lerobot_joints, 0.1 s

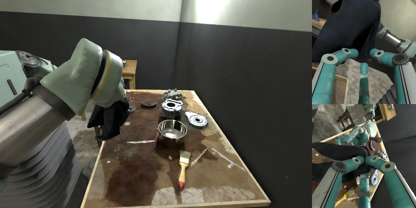R joints 93 42 -68 93 157 -85 40, 488 -62 351, -12 82 -56, 82 40 42, 2, tips 0 -8 148, 6 6 148, -8 6 148. L joints 48 39 -57 106 -35 42 -129, 449 -12 247, -3 -98 21, -49 20 85, 27, tips 0 22 147, 18 -11 147, -19 -11 147. Torso joints 273. Camera 593 -472 556, 9 86 -51, 100 -7 5
{"right_j1.pos": 92.9, "right_j2.pos": 41.7, "right_j3.pos": -68.5, "right_j4.pos": 92.6, "right_j5.pos": 157.1, "right_j6.pos": -85.4, "right_j7.pos": 40.4, "right_grip.pos": 1, "right_thumb_x.pos": 0.0, "right_thumb_y.pos": -8.1, "right_thumb_z.pos": 148.0, "right_index_x.pos": 6.3, "right_index_y.pos": 6.5, "right_index_z.pos": 148.3, "right_middle_x.pos": -8.0, "right_middle_y.pos": 5.9, "right_middle_z.pos": 147.7, "left_j1.pos": 48.0, "left_j2.pos": 39.3, "left_j3.pos": -57.0, "left_j4.pos": 106.4, "left_j5.pos": -35.1, "left_j6.pos": 42.5, "left_j7.pos": -128.6, "left_grip.pos": 19, "left_thumb_x.pos": 0.0, "left_thumb_y.pos": 22.1, "left_thumb_z.pos": 146.7, "left_index_x.pos": 18.5, "left_index_y.pos": -10.8, "left_index_z.pos": 146.8, "left_middle_x.pos": -18.9, "left_middle_y.pos": -10.7, "left_middle_z.pos": 147.0, "t1.pos": 273.3}

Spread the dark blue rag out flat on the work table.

{"right_j1.pos": 92.9, "right_j2.pos": 41.7, "right_j3.pos": -68.5, "right_j4.pos": 92.6, "right_j5.pos": 157.2, "right_j6.pos": -85.4, "right_j7.pos": 40.4, "right_grip.pos": 20, "right_thumb_x.pos": 0.0, "right_thumb_y.pos": 17.0, "right_thumb_z.pos": 132.0, "right_index_x.pos": -22.1, "right_index_y.pos": -12.7, "right_index_z.pos": 123.6, "right_middle_x.pos": 21.2, "right_middle_y.pos": -12.2, "right_middle_z.pos": 124.0, "left_j1.pos": 48.2, "left_j2.pos": 39.0, "left_j3.pos": -57.1, "left_j4.pos": 106.5, "left_j5.pos": -35.2, "left_j6.pos": 42.0, "left_j7.pos": -128.2, "left_grip.pos": 20, "left_thumb_x.pos": 0.0, "left_thumb_y.pos": 22.4, "left_thumb_z.pos": 146.8, "left_index_x.pos": 18.8, "left_index_y.pos": -11.1, "left_index_z.pos": 146.9, "left_middle_x.pos": -19.2, "left_middle_y.pos": -10.9, "left_middle_z.pos": 147.1, "t1.pos": 273.3}
